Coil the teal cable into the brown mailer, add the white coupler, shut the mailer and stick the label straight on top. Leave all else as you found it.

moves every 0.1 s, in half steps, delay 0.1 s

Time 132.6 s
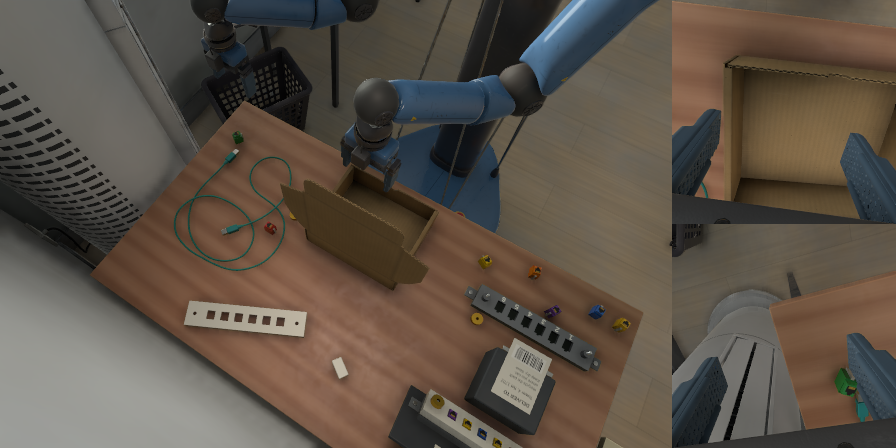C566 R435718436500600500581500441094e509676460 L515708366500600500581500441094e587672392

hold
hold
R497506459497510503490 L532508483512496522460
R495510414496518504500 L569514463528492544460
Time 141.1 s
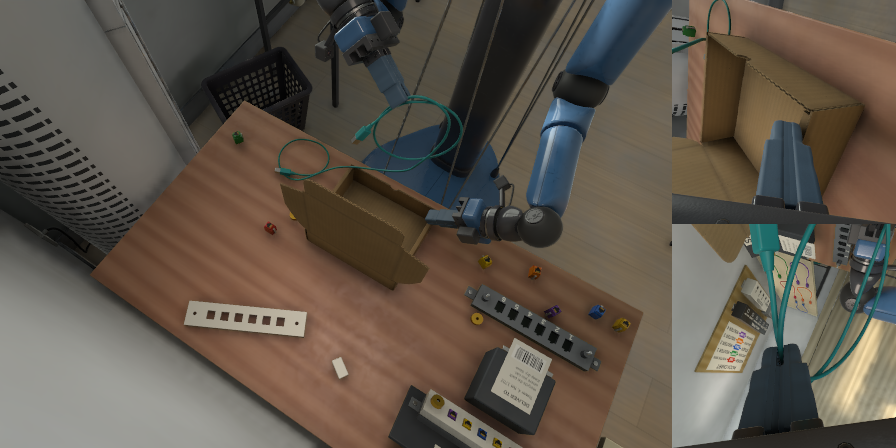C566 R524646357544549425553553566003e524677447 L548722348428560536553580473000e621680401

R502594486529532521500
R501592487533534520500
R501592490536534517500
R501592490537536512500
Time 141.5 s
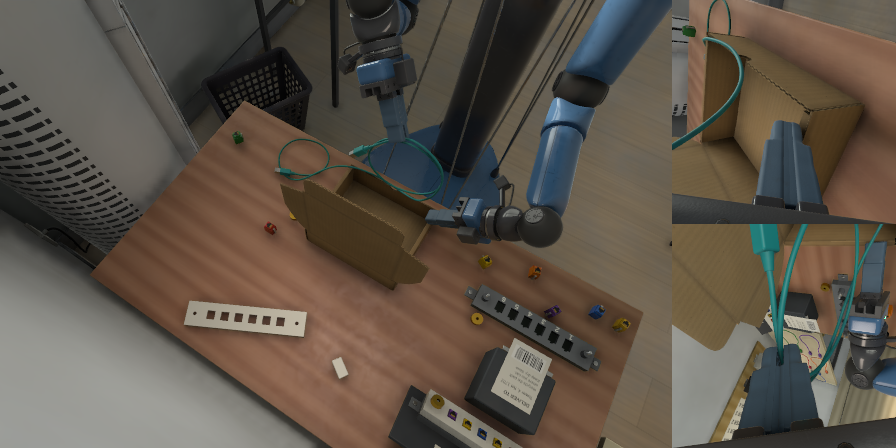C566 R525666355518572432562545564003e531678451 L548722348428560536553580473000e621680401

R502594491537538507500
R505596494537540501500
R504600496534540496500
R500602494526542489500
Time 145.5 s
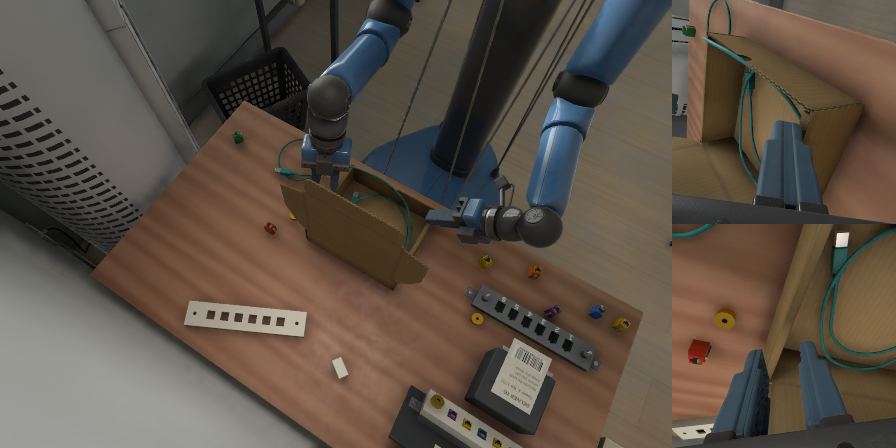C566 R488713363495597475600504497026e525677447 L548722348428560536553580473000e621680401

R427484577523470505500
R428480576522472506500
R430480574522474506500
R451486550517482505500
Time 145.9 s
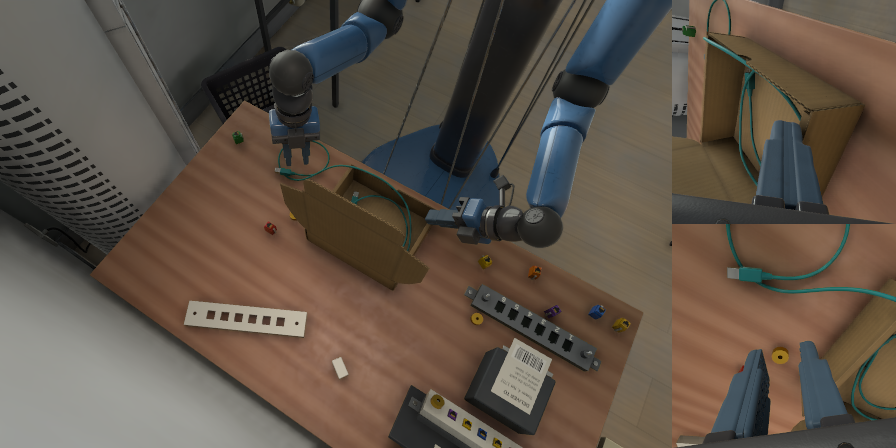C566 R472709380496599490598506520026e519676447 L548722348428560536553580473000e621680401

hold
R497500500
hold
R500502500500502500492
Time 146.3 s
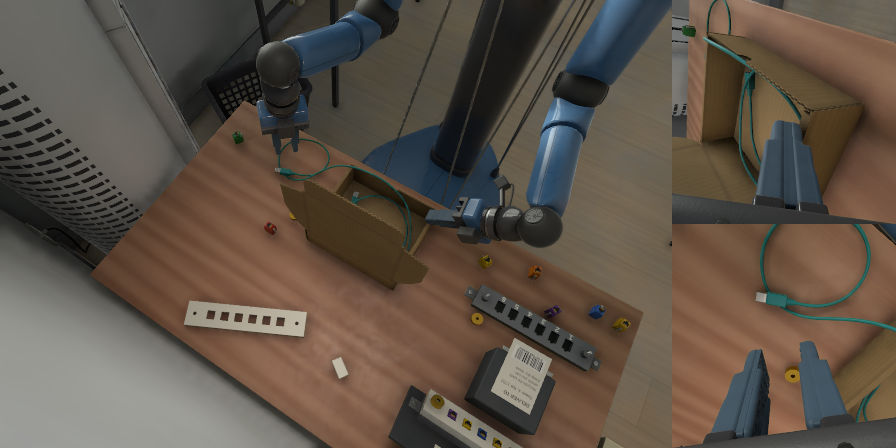C566 R470708382495600493597507523026e519676446 L548722348428560536553580473000e621680401

R516516506501518499500
R535536515503540497500
R545546519503552494500
R548546519503556494500
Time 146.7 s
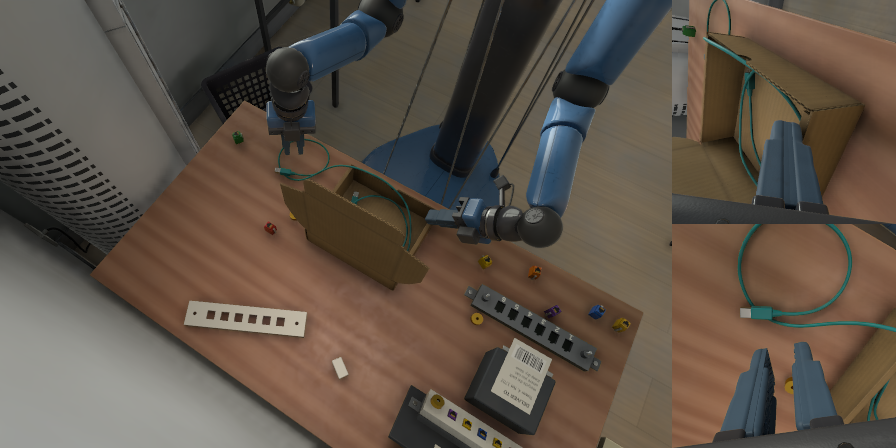C566 R476714385496600496600504498018e523678450 L548722348428560536553580473000e621680401

R546544521503556494500
R546546521503554494500
R540548518503550494500
R533548514504542496500
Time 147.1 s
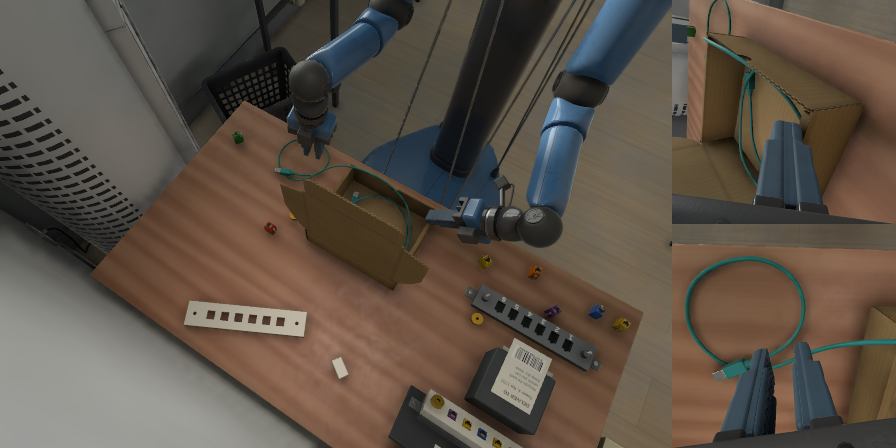C566 R486725390499600499591501458018e528679457 L548722348428560536553580473000e621680401

R522550509503528497500
R511552502
R504554501
R500552500
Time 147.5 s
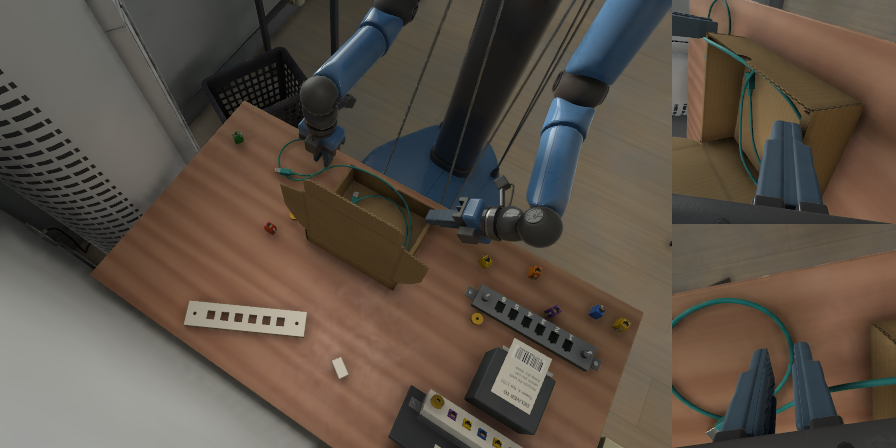C566 R489736391500600500585500447018e530680459 L548722348428560536553580473000e621680401

R499534499
R500512497
hold
hold
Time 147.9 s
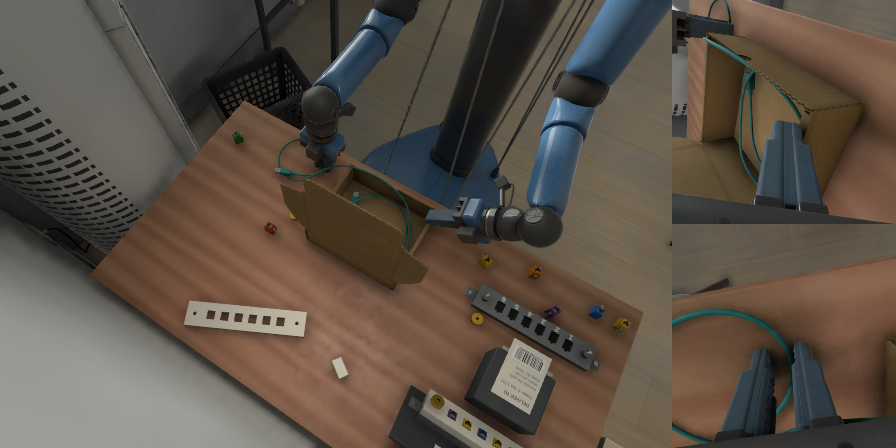C566 R489740391500600500585500447018e530680459 L548722348428560535553580473000e621680401

R499502499500500500482
hold
hold
hold
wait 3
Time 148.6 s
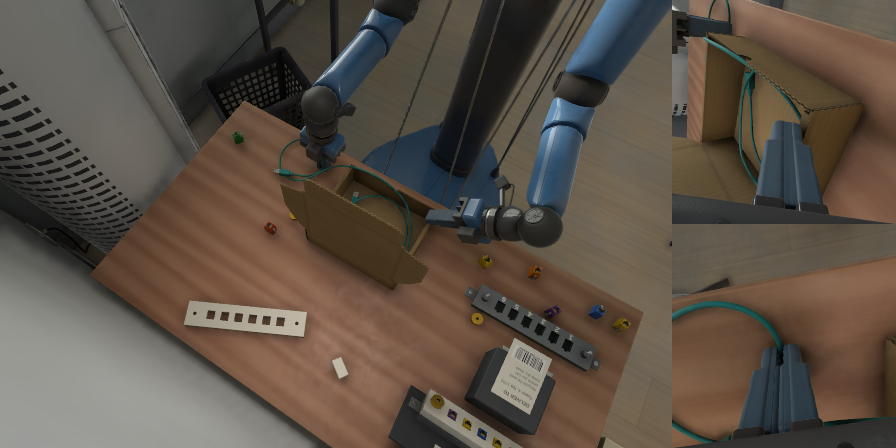C566 R489740391500600500585500447002e530680459 L548722348428559535553580473000e621680401

hold
R498486496500508500500
R494448489497530500500
R489416479496550502500
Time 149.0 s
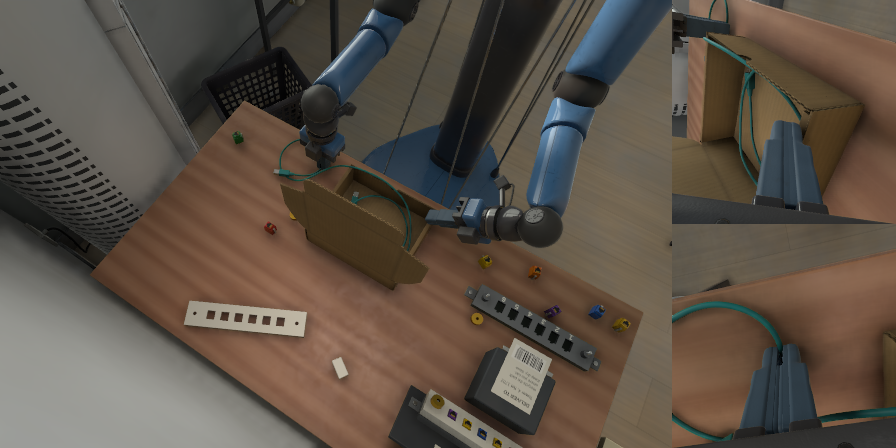C566 R489735390500600499579500439002e530680459 L548722348428560536553580473000e621680401

R487408469494556503500
R484410461493556502500
R482412454489554501500
R484416450483552504500
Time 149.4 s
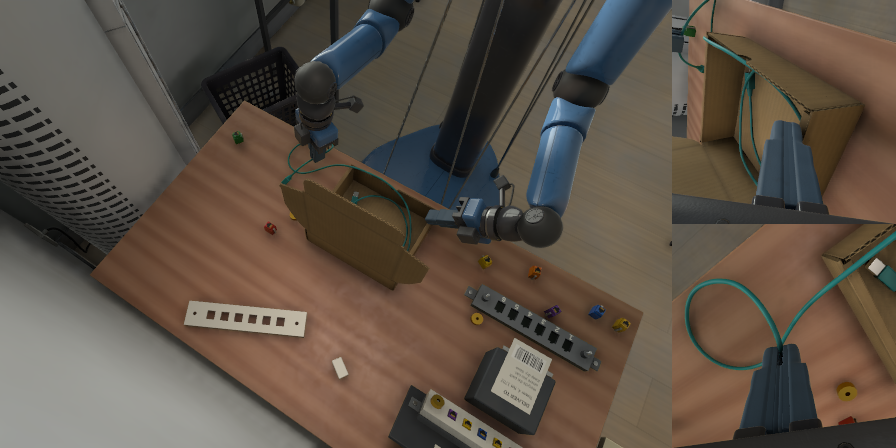C566 R486715382497600493547496412002e526678452 L548722348428560536553580473000e621680401

R485418448476550505500
R489420447469546507500
R496420442465542506500
R501418439460538502500
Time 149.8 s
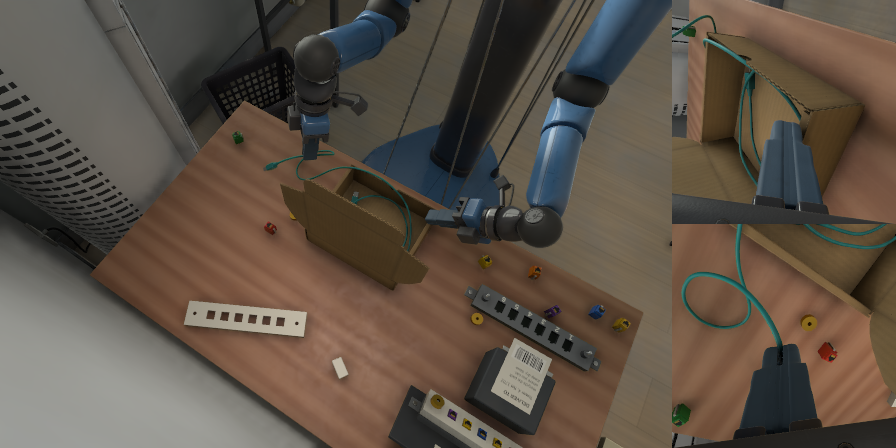C566 R483697370486596474514476404002e525677448 L548722348428560536553580473000e621680401

R509418440459532495500
R519420441458524486500
R530424441459518479500
R540428442461512475500
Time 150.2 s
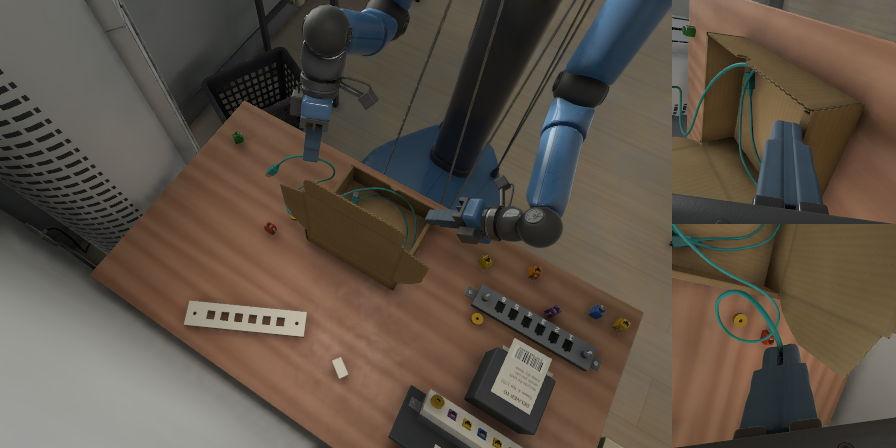C566 R487679357487585449491448415002e524676445 L548722348428560536553580473000e621680401

R548432444465504470500
R558436448469498469500
R567444447476492470500
R575458447482488475500
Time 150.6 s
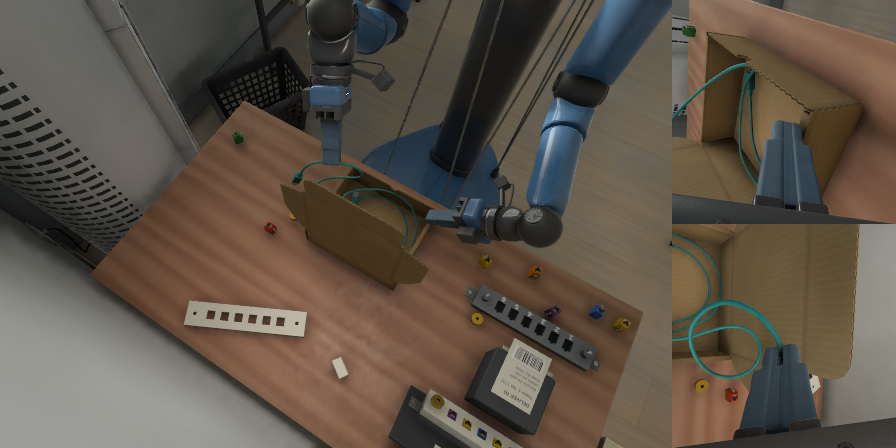C566 R500665345505572431477433429002e523675441 L548722348428560536553580473000e621680401

R581472450489484482500
R580498454498482496500
R567536459512484516500
R550568472523484532500
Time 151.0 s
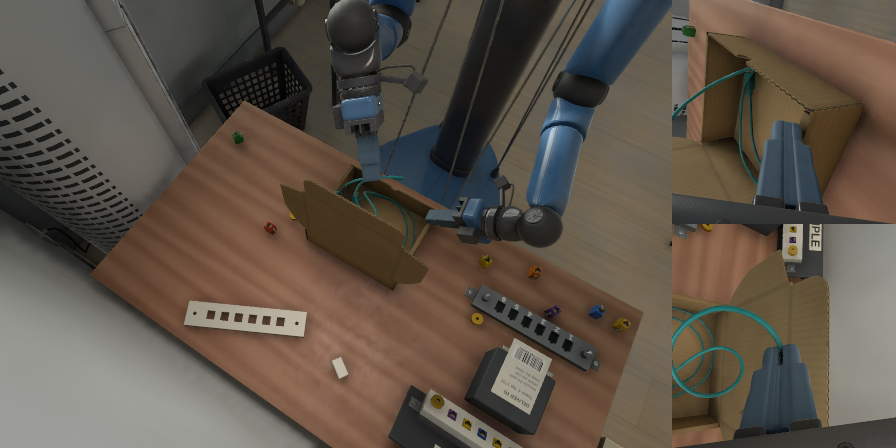C566 R517665335515572432485433427002e526673435 L548722348428560536553580473000e621680401

R528584490530482541500
R512588508533478544500
R504586522533472541500
R503584535530464535500
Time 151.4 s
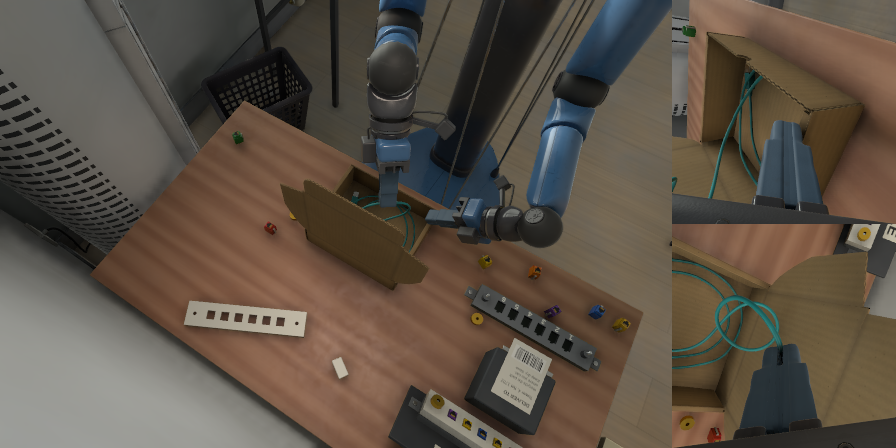C566 R521684336500588452517453414002e531673432 L548722348428559536553580473000e621680401

R502578548525458529500
R503568557521454522500
R501562561515450519500
R501556561509448519500
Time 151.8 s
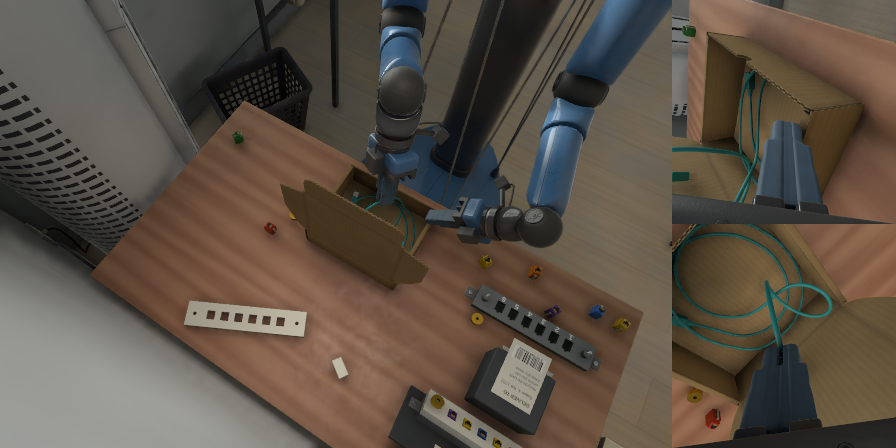C566 R522700348496594466554473420002e532676441 L548722348428559536553580473000e621680401

R501552561504448520500
R497550560501448520500
R490548553500448521500
R481548539500448521500
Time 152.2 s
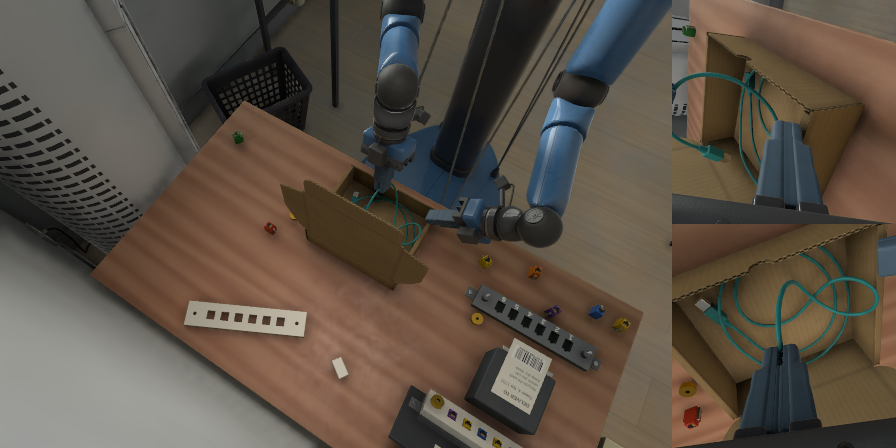C566 R521711361495594465584485448002e534679457 L548722348428560536553580473000e621680401

R467546519500448524500
R457542496501448525500
R455536475501448525500
R456530462501448525500
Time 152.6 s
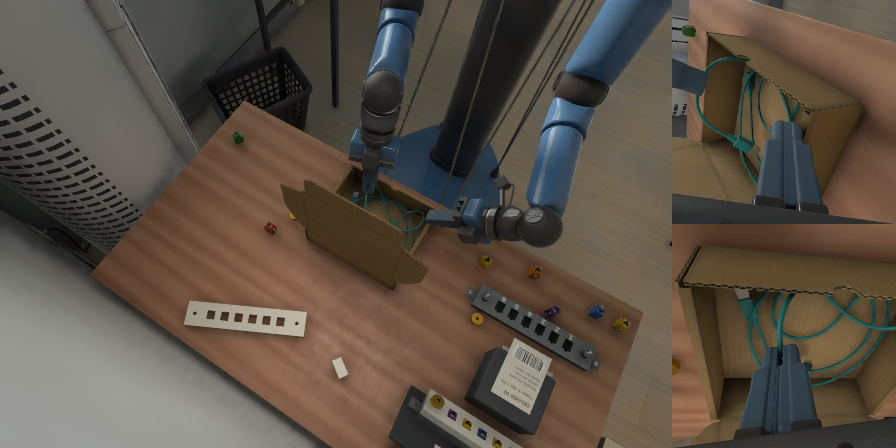C566 R513720361493593463599502486002e533680459 L548722348428560535553580473000e621680401

R458530459501448525500
R461532459501448525500
R467538462501448525500
R473544467501448525500
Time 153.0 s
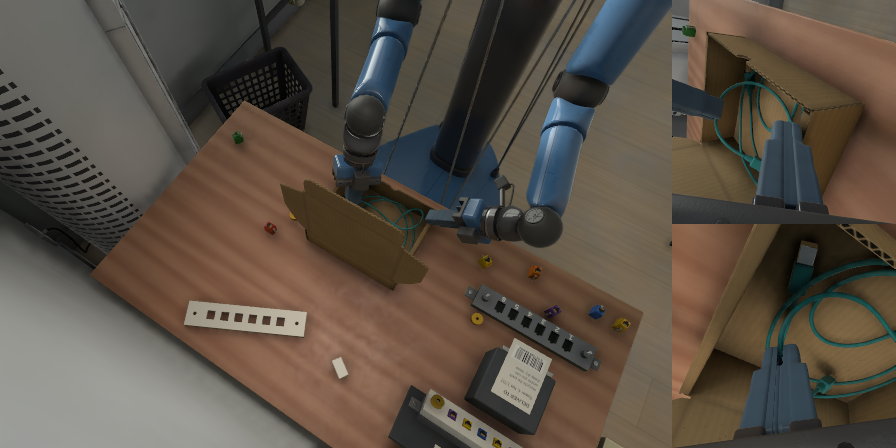C566 R504728352490592461594521525002e531679452 L548722348428560536553580473000e621680401

R481550477504448525500
R490546488502458521500
R497524494501478511500
R499508499
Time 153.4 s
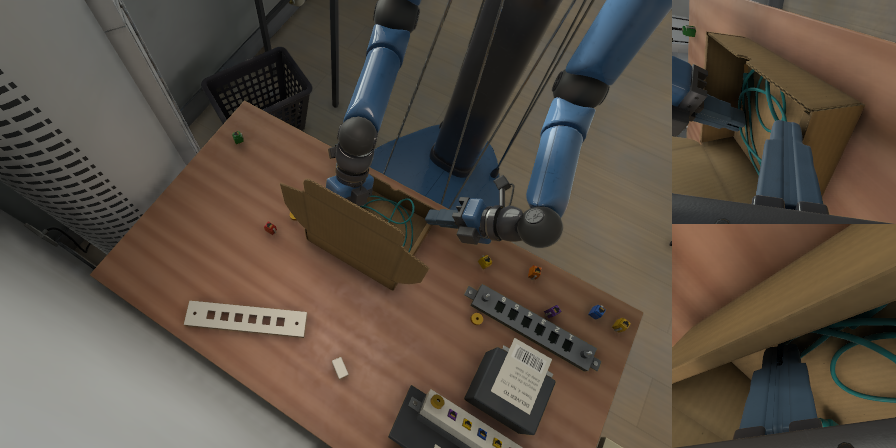C566 R502737349489591459579533552002e530678449 L548722348428560536553580473000e621680401

hold
R500500500
hold
hold
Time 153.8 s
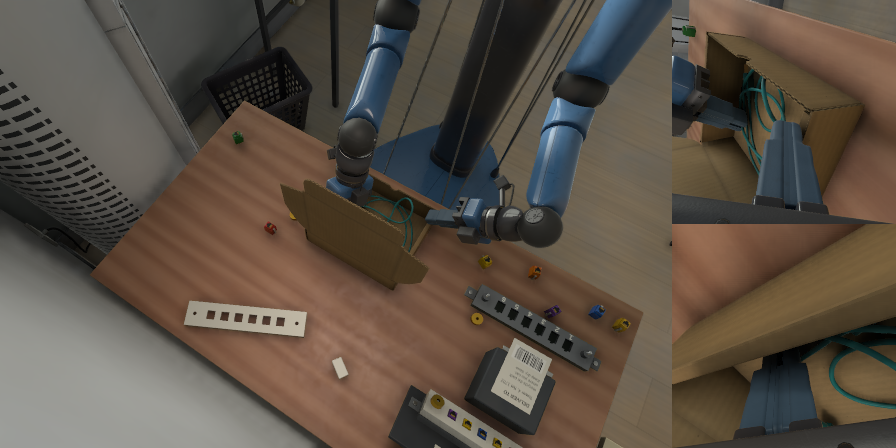C566 R502737349489591459579533552002e530678449 L548722348428560536553580473000e621680401

hold
hold
R500500500500500500520 L510470492500500497540
L523434478494498497540
L533424446472492498540
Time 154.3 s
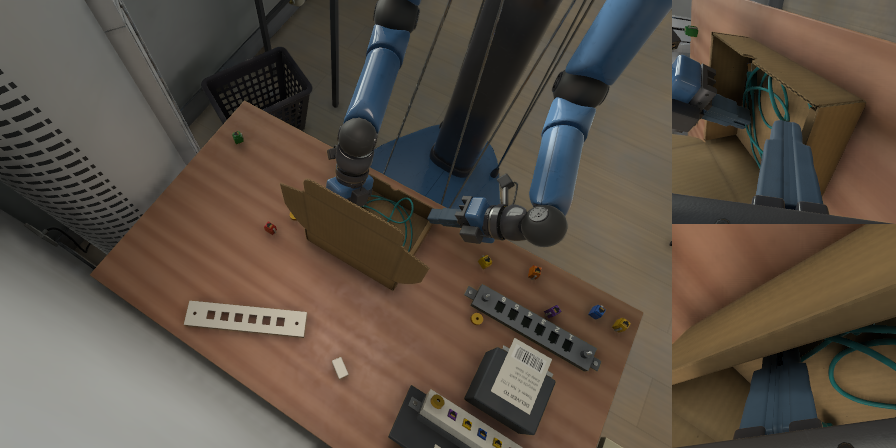C566 R501737349489591459579533552002e530678449 L551715346428561534554579472000e621680401

R501500501 L539434419449488500540
L535442402439486501540
R501496501 L526450394439486501540
R500464500 L511460391446494494529
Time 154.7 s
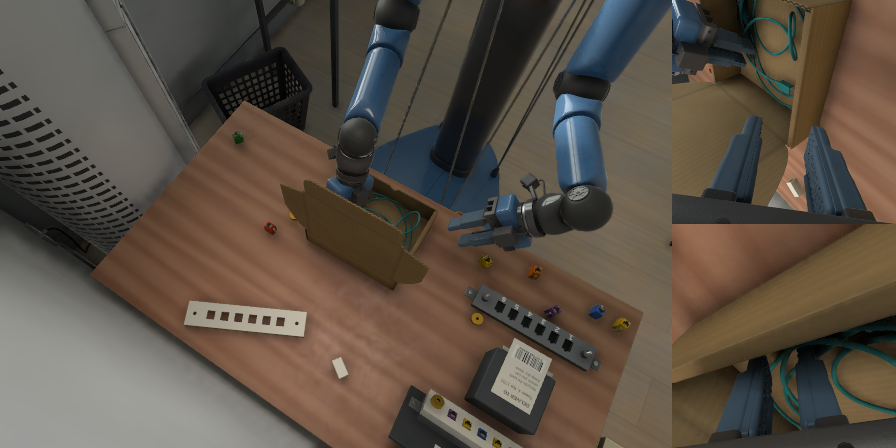C566 R502736349489591459579533552022e530678450 L558702325426567499558563448050e622680401

R499428499 L499470388453502487500
R499414501 L489478387457504482500
R496416504500502497500 L481482388458504484500
R490436520498514490500 L467484394460506485500
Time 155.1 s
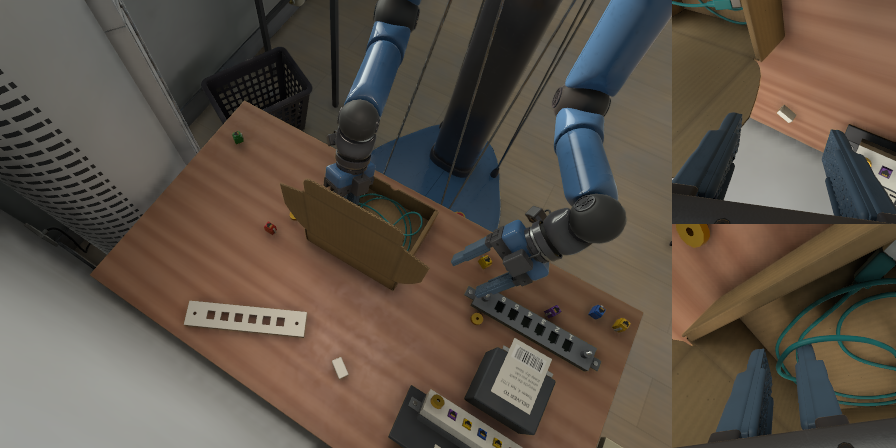C566 R501719349489591459580533551022e530678449 L556697301434571477561535429064e617678387

R482458538496530480500 L456488403461510486500
R473476554494542471500 L437494415468520490500
R466480561494548465500 L419498426477528495500
R466462564494548465500 L407500439481532497500
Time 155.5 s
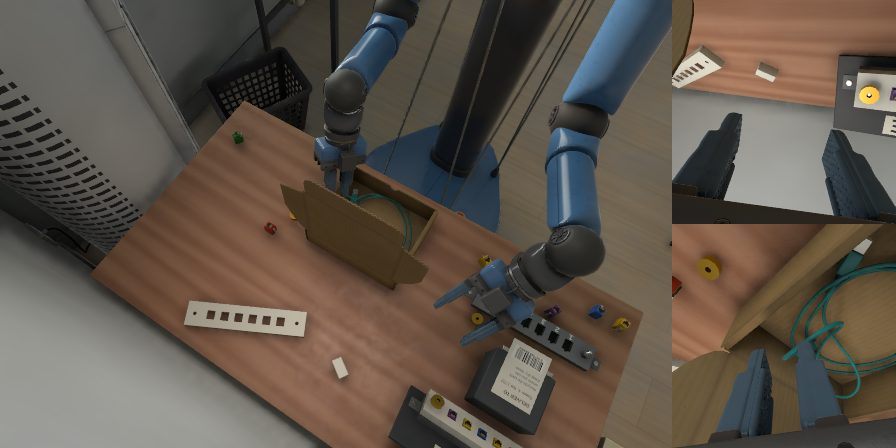C566 R496712360496591458596516524022e530679456 L543695281435569470552512415064e610673371

R467440562494546468500 L400504452481532497500
R467424560493544469500 L392508467486526498500
R471424555494540471500 L387510481492518500500
R483452533498524482500 L384512491494514500500
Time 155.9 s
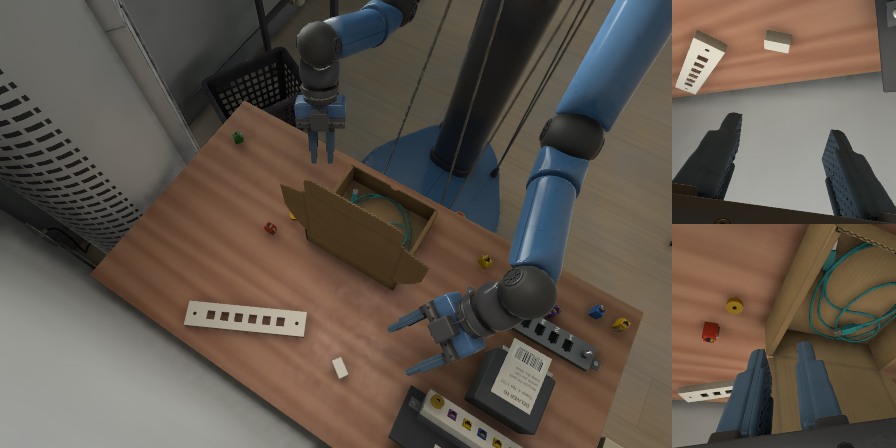C566 R489697373502588453599493491022e529680460 L520697273430568476534502406064e598663358

R493484510500508494500 L391512498496512502500
L432508500499508501500
hold
L497500503500500500500
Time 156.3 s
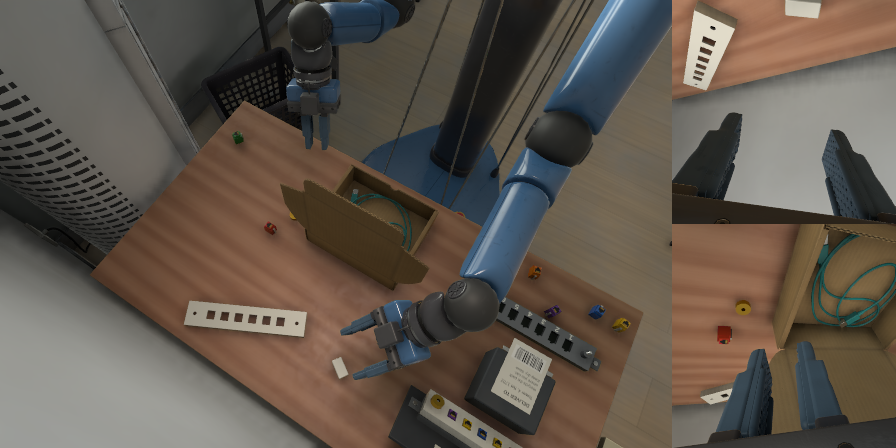C566 R488695375503588453599490487022e529680459 L505699272429567479528500404064e589656352

hold
hold
L500502503
R499508499e500508500 L499510501e500508500
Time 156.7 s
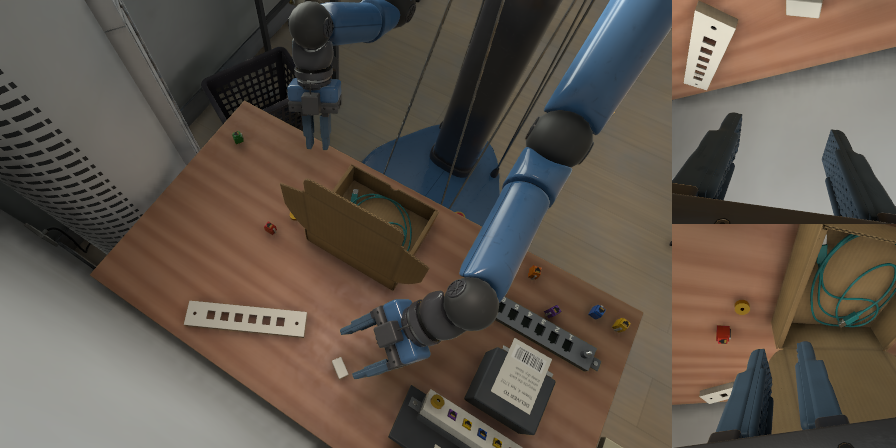C566 R488695375503588453599490487022e529680459 L505699272429567479528500404064e589656352

R500522500e500522500 L500522500e500522500
R503536500e501536501 L500534500e500536500
R500546500e503542503 L500546500e500542500
R500552500e502542504 L500552500e499540499
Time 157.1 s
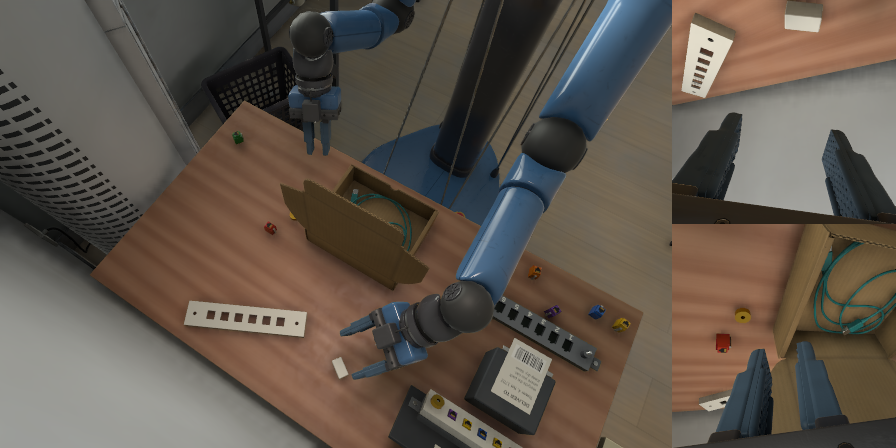C566 R488702375503588453599490487022e529686460 L505706272429567479529500404064e589663352

R500546500e503540503 L500546500e500540500
R500538500e500540500 L500538500e500540500
R500538500e500540500 L500538500e500540500
R500538500e500540500 L500538500e500540500
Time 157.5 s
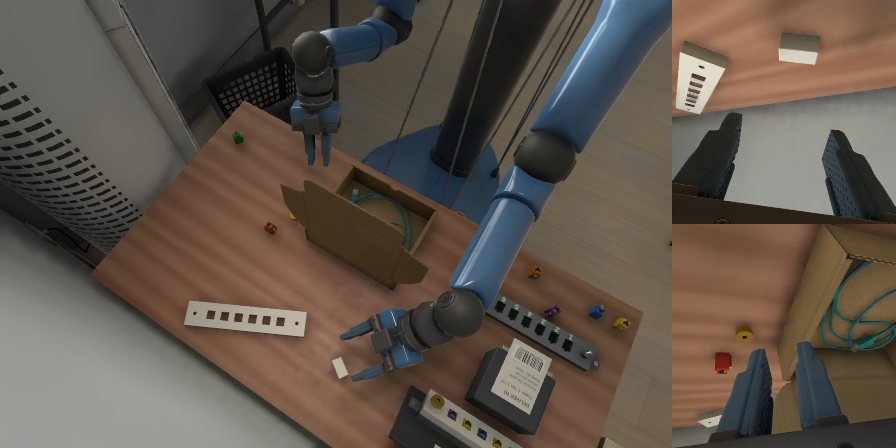C566 R488712375503588453599490487022e529695460 L505716272429567479529500404064e589671352

R501536501e500540500 L501536501e500540500
R500538500e500540500 L501538501e500540500
R500538500e500540500 L500538500e500540500
R500530500e497540497 L500528500e500540500
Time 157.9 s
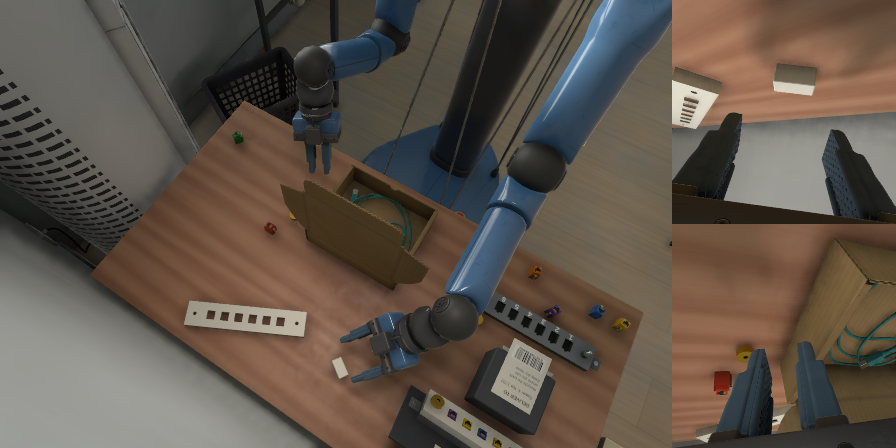C566 R488721375503588453599490487022e529704460 L505725272429567479529500404064e589680352

R500514500e496528496 L500514500e500528500
hold
hold
hold
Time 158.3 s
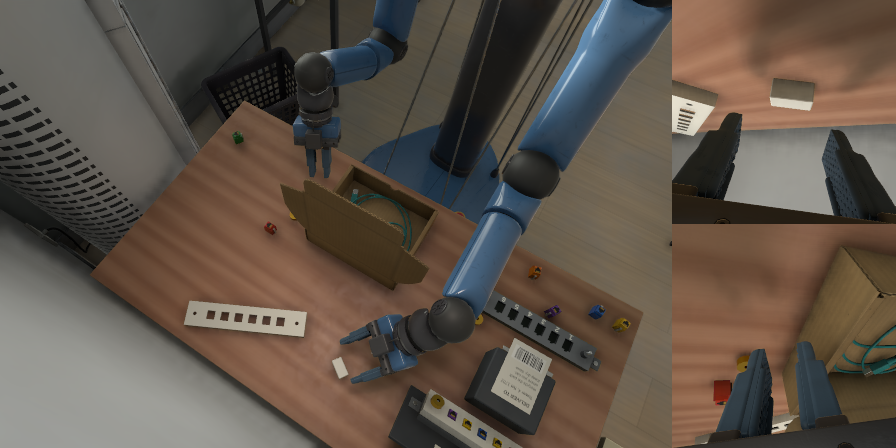C566 R488723374503588453599490488022e529708459 L505726272429567479528500404064e589684352

hold
R518490495502480521500 L494512497
R535478486506462541500 L491526495500498500500
R540474483508456548500 L490530493
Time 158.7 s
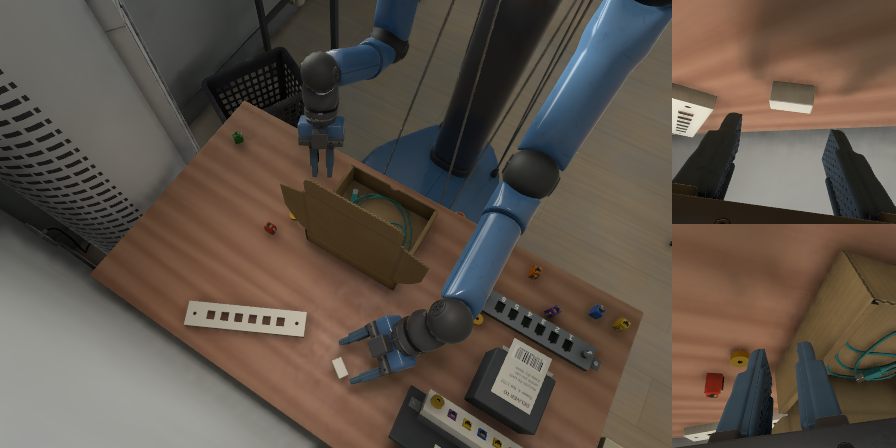C566 R492720373496589455600505502022e530708459 L504729272429567478529500404064e588683352

R542474481506454546500 L490528493500498500500
R548484477507448539500 L487522494
R555492469508444529500 L484520496
R561500463511440521500 L483518495
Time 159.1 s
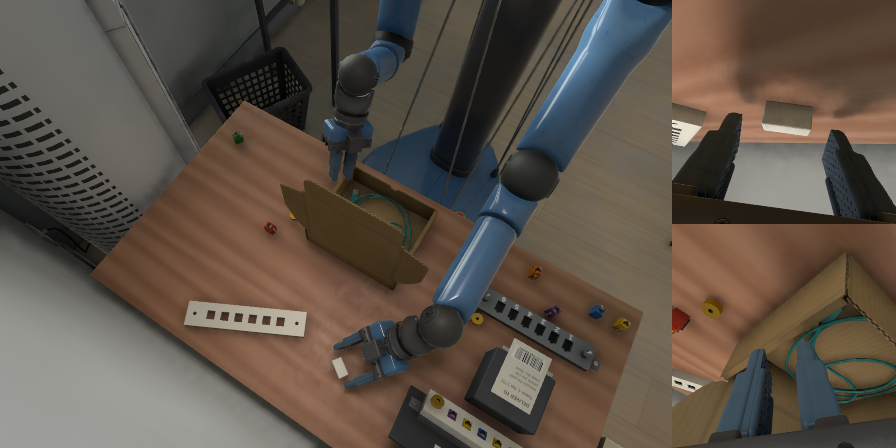C566 R503717368486589456585533540022e532707457 L501735270429567478530500405064e586679349

R563506460512438519500 L484516494
R565510459512438516500 L490510496
R565510462512438516500
R563512463512436516500
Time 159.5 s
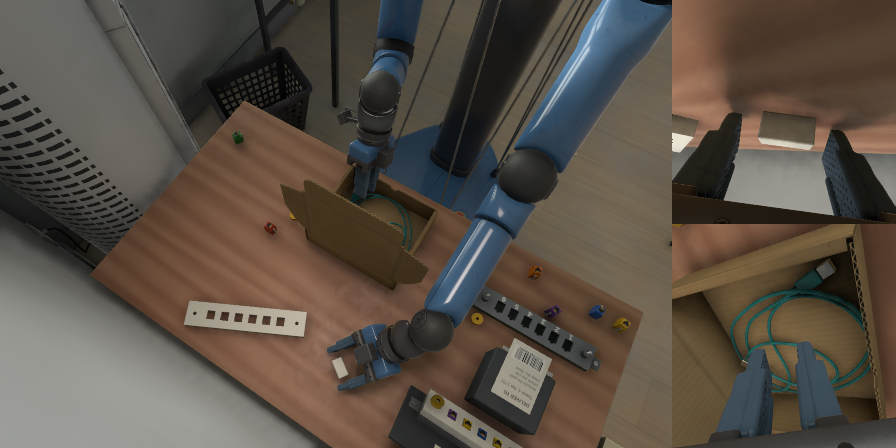C566 R517718359493592460552537577022e532706449 L499737270429567478530500405064e583674346

R555518466512440516500
R540530477517456511500
R526542486523474505500
R517552491526482502500
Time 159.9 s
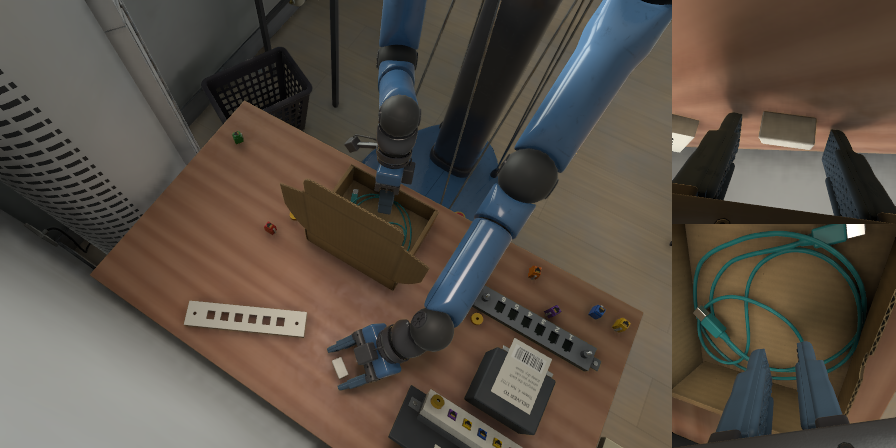C566 R526725353498596472519528594022e533704441 L499737270429567478530500405064e583675346

R511560494525486499500
R510560495525486499500
R508554497524486500500
R506532500516492501500
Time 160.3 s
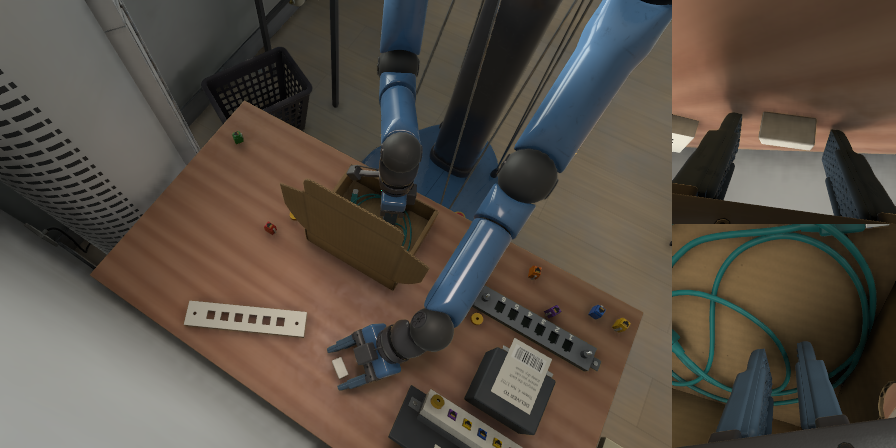C566 R528738352500600491508509599022e533701434 L499737270429567478530500405064e583675346

R501510501
R500500500
hold
hold
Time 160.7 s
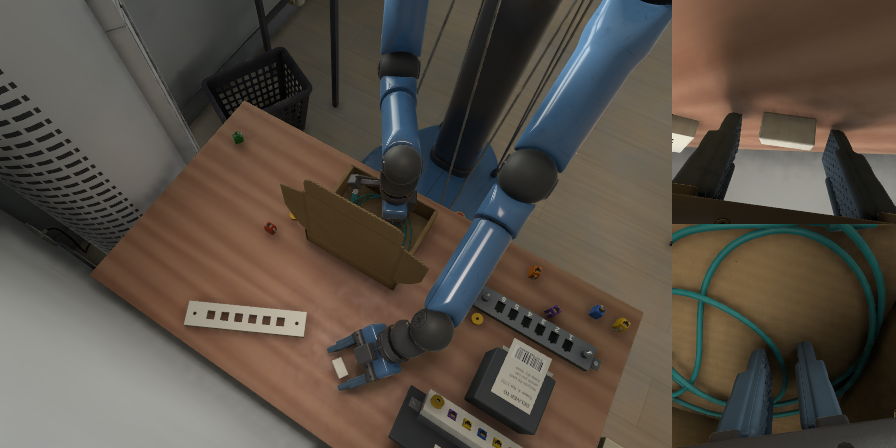C566 R529739352500600493507507600022e533701433 L499737270429567478530500405064e583675346

hold
hold
L501498499
hold
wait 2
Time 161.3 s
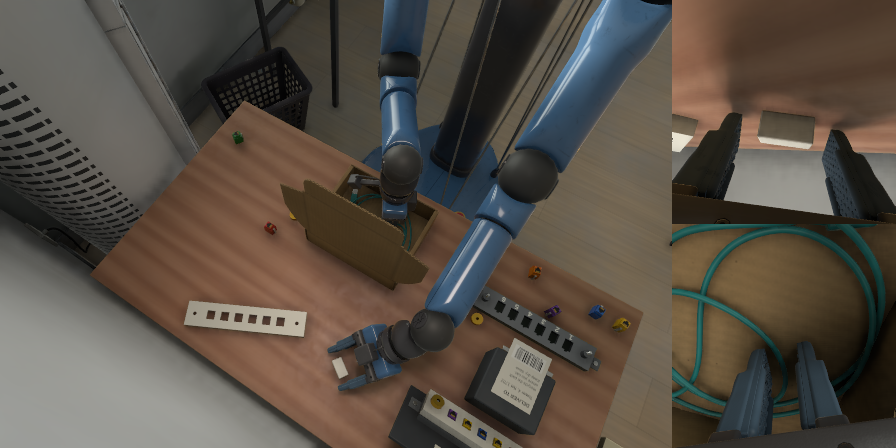C566 R529739352500600493507507600022e533701433 L499737269429567478530500405064e583674346

R500500500500500500478 L501500501500500500468
hold
L500500500
hold
hold
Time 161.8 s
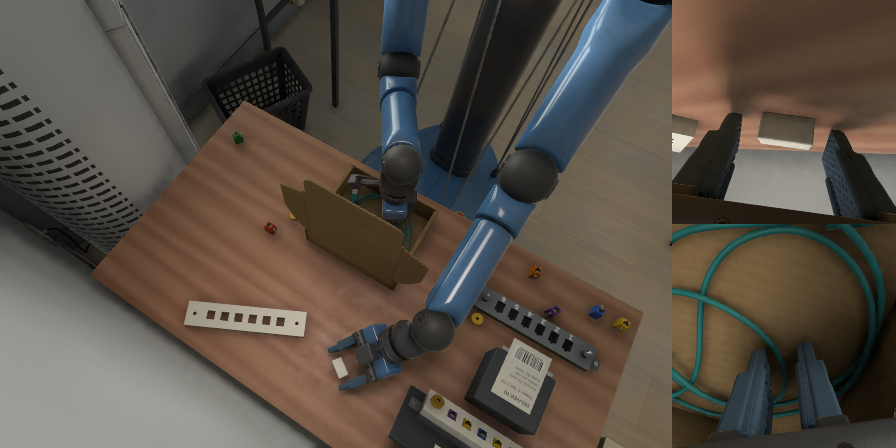C566 R529739352500600494507506600016e533701433 L499737270429567478530500405057e583675346

hold
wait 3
L500500500500500500494
hold
hold
